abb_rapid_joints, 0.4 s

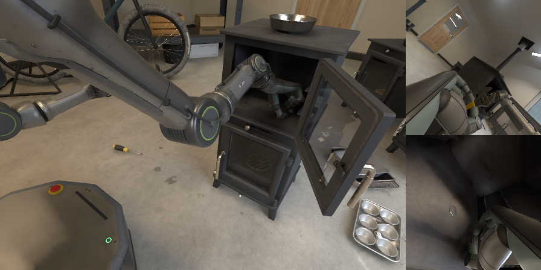R joints 37 13 63 -29 -63 17, 811 -440 510, 1 -54 -84, 96 -22 16, 10, tips 20 36 128, 21 76 130, 8 52 88, -11 48 79, -25 46 71. L joints 6 -6 91 87 -51 -5, 581 -13 599, 0 -100 0, -98 0 -18, 4, tips 21 -39 129, 22 -68 130, 8 -53 74, -12 -52 66, -26 -50 60. Torso joints 461. Camera 56 -580 921, 66 46 -59, 59 -81 3
T_ROB_R: MoveAbsJ [36.8,13.0,63.0,-29.3,-63.4,17.0], vmax, fine, tool0;
T_ROB_R: g_MoveTo 10.4;
T_ROB_R: Set_thumb [20.5,35.9,128.3];
T_ROB_R: Set_index [20.6,76.3,130.3];
T_ROB_R: Set_middle [7.8,51.8,88.4];
T_ROB_R: Set_ring [-11.5,48.2,78.8];
T_ROB_R: Set_little [-25.0,46.2,71.0];
T_ROB_L: MoveAbsJ [5.6,-6.5,90.8,86.6,-51.5,-5.5], vmax, fine, tool0;
T_ROB_L: g_MoveTo 4.1;
T_ROB_L: Set_thumb [20.7,-38.5,128.7];
T_ROB_L: Set_index [21.7,-67.5,130.4];
T_ROB_L: Set_middle [7.7,-53.3,74.5];
T_ROB_L: Set_ring [-11.8,-51.7,66.4];
T_ROB_L: Set_little [-26.2,-49.6,60.3];
Set_torso [461.5];

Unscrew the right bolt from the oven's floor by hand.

T_ROB_R: MoveAbsJ [35.4,15.1,66.2,-20.2,-61.7,7.4], vmax, fine, tool0;
T_ROB_R: g_MoveTo 10.6;
T_ROB_R: Set_thumb [20.5,35.6,128.4];
T_ROB_R: Set_index [20.3,76.3,130.2];
T_ROB_R: Set_middle [7.8,51.8,88.5];
T_ROB_R: Set_ring [-11.5,48.3,78.8];
T_ROB_R: Set_little [-25.6,46.9,70.3];
T_ROB_L: MoveAbsJ [5.6,-6.5,90.8,86.6,-51.5,-5.4], vmax, fine, tool0;
T_ROB_L: g_MoveTo 0.0;
T_ROB_L: Set_thumb [23.7,-61.6,116.5];
T_ROB_L: Set_index [27.6,-43.7,112.0];
T_ROB_L: Set_middle [7.7,-52.5,75.2];
T_ROB_L: Set_ring [-11.9,-51.9,66.0];
T_ROB_L: Set_little [-25.3,-48.8,61.1];
